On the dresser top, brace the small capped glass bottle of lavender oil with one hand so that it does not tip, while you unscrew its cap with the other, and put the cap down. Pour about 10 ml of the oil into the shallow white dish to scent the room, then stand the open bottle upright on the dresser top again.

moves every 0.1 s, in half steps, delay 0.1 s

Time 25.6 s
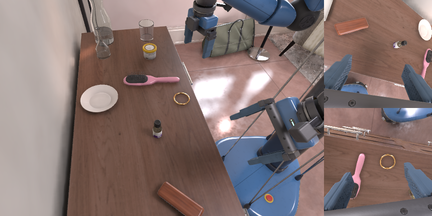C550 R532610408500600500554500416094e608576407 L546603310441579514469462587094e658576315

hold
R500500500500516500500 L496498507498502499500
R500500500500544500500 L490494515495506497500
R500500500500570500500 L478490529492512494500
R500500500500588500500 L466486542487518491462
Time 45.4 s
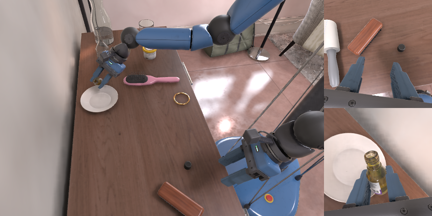C550 R435647397437571470424450541030e551593410 L542632302439579492511518598050e653610315

hold
hold
hold
hold
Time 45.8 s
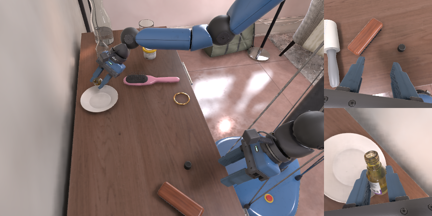C550 R435647397437571469424450541030e551593410 L542632302439579492511518598050e653610315

hold
hold
hold
hold
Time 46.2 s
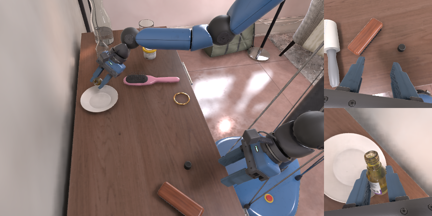C550 R435647397437571469424450541030e551593410 L542632302439579492511518598050e653610315

hold
hold
hold
hold
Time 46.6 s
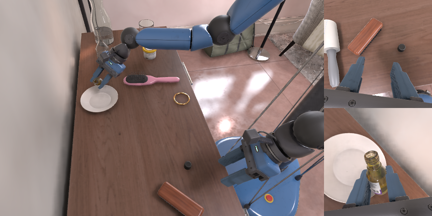C550 R435647397437571469424450541030e551593410 L542632302439579492511518598050e653610315

hold
R499500504509500501500
R497500508518500502500
R496504509525500502500
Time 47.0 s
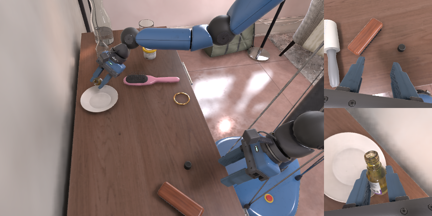C550 R435647398436572471424449540030e551593410 L542632302439579492511518598050e653610315

R497506512531500504500
R497502512534500504500
R498500511535500505500
R499502509535500505500
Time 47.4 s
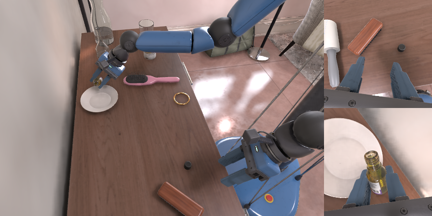C550 R434648400435575488425439527030e551593407 L542632302439579492511518598050e653610315

R500504507534500504500
R501502506529500503500
R499502504524500504500
R499502502518500502500
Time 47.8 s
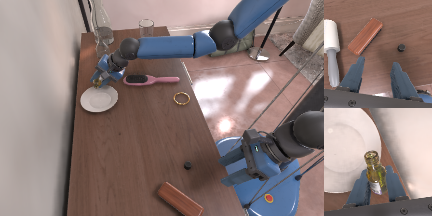C550 R434649402433574506427432511030e552594403 L542632302439579492511518598050e653610315

R499498502515502503500
R502498501513502502500
R502502501510500500500
R502500501509500501500
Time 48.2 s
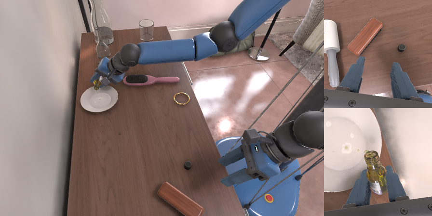C550 R433649402431571516429430503030e552594401 L542632302439579492511518598050e653610315

R500498500508500503500
R500500500506500502500
R500500500504500501500
R500500500504500501500
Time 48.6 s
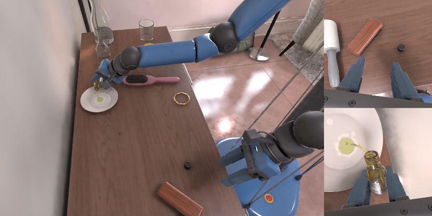C550 R433649402430569520429429498030e552594400 L542632302439579492511518598050e653610315

R502500501504500501500
R502500501503500499500
R502500501503500499500
R500498500503500499500
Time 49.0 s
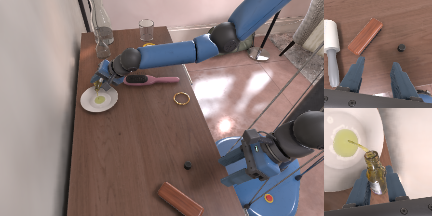C550 R433650403430568522429429496030e552593400 L542632302439579492511518598050e653610315

R500498500503500499500
hold
hold
R500498500494500501500
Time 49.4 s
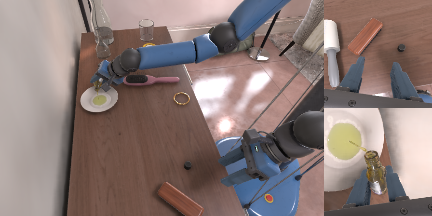C550 R433650403431568523429430495030e552593399 L542632302439579492511518598050e653610315

R501498498488500499500
R501498498478500497500
R501498498471500497500
R501496498468500498500
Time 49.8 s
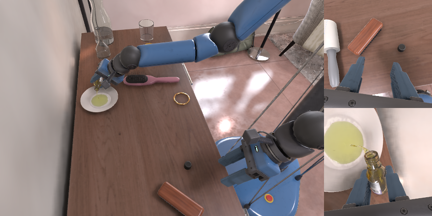C550 R433649402431571517429430502030e552594401 L542632302439579492511518598050e653610315

R501494496466500496500
R500492493467500495500
R500494493469498496500
R502496494468498498500
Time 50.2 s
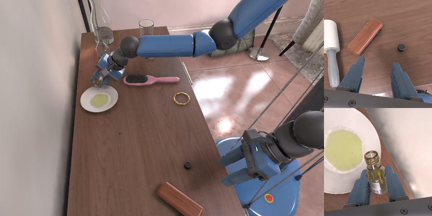C550 R434649401434575499426435519030e552594405 L542632302439579492511518598050e653610315

R503496492466500496500
R502494489466500496500
R501494491469500496500
R501496491476500496500
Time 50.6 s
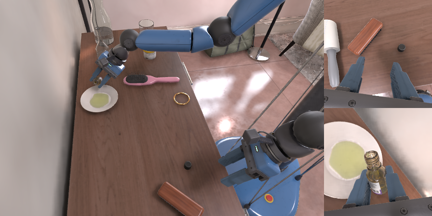C550 R434648399435574479425444534030e551593409 L542632302439579492511518598050e653610315

R501496496484500499500
hold
R501498498497500501500
hold
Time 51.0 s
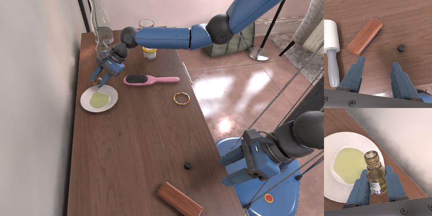C550 R434647398436571470424450541030e550592411 L542632302439579492511518598050e653610315

hold
hold
hold
hold
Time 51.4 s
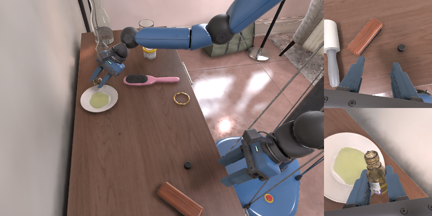C550 R434647398436571470424450541030e550592411 L542632302439579492511518598050e653610315

hold
R512498489496500499500
R528496476489498498500
R551496457483498496500
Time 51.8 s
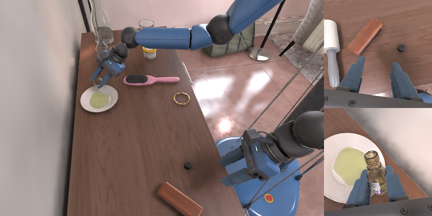C550 R435647397437571469424450542030e551593410 L542632302439579492511518598050e653610315

R566494441478498497500
R579492430473498496500
R584490426469496496500
R585492425469496496500
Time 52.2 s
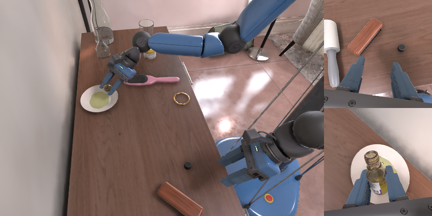C550 R449646385439567457422460548030e564601408 L542632302439579492511518598050e653610315

R582492425469496496500
R584490426469496496500
R584490426469496496500
R584492426470496494500
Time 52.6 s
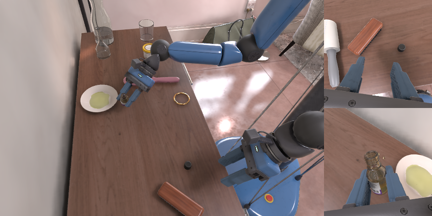C550 R468644369442557441420474554030e581608406 L542632302439579492511518598050e653610315

R583496428470496494500
R580512431469496496500
R573532436469498496500
R557548452476498496500
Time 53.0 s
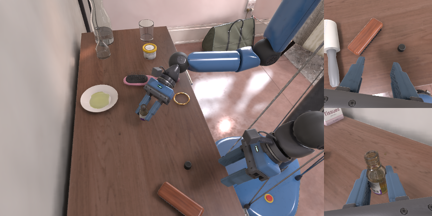C550 R486644353446544428418490556030e596610406 L542632302439579492511518598050e653610315

R537552470484498499500
R518544483491498499500
R506530494
R500514500
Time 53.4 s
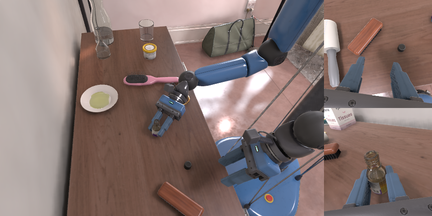C550 R495654345448534422417500556030e601611406 L542632302439579492511518598050e653610315

hold
R502502501
hold
hold
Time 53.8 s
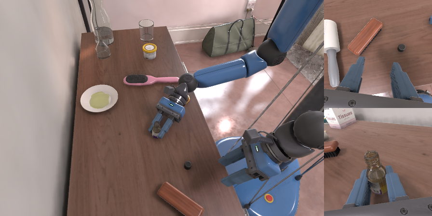C550 R495656345448534422417500555030e600611406 L542632302439579492511518598050e653610315

R500502500500500500532
hold
hold
hold
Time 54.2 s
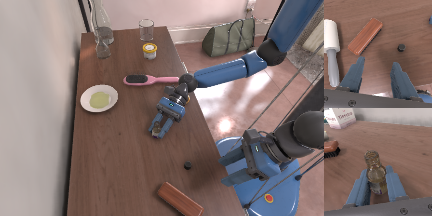C550 R495656345448534422417500556037e600611406 L542632302439579492511518598050e653610315

hold
hold
R501498503
R508494510
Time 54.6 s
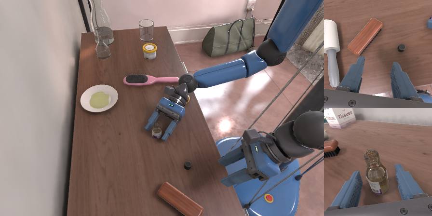C550 R495656344448534422417500555062e600611406 L542632302439579492511518598050e653610315

R515490520
R524480536
R534472550504500498500
R536462553513500492500
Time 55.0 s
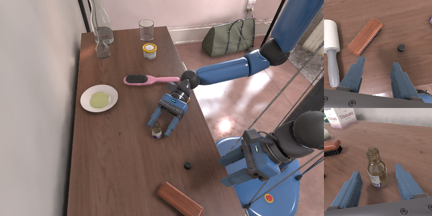C550 R498654349448534422417500556062e605611407 L542632302439579492511518598050e653610315

R536454551519500486500
R532456546523500484500
R525462538522500486500
R517472528515500488500
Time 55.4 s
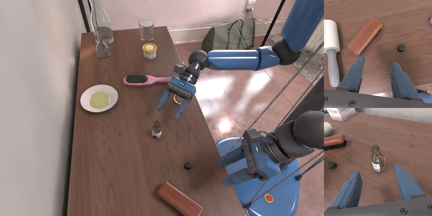C550 R506645361451549427417500556062e614610407 L542632302439579492511518598050e653610315

R510482517510500492500
R506492506
R502498501
hold
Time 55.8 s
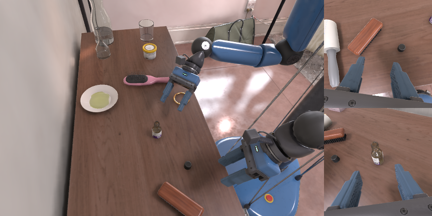C550 R509640365454557432417500556062e616610407 L542632302439579492511518598050e653610315

R500498500
hold
hold
hold
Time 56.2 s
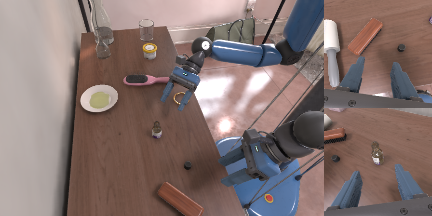C550 R509640365454557432417500556062e616610407 L542632302439579492511518598050e653610315

hold
hold
hold
hold
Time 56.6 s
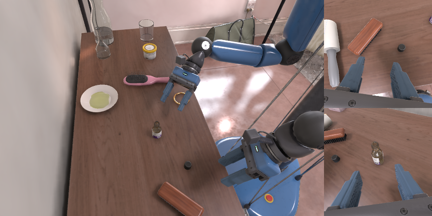C550 R509640365454557432417500556062e616610407 L542632302439579492511518598050e653610315

hold
hold
hold
hold
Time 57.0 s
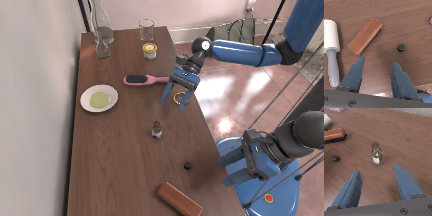C550 R509640365454557432417500556062e616610407 L542632302439579492511518598050e653610315

hold
hold
hold
hold
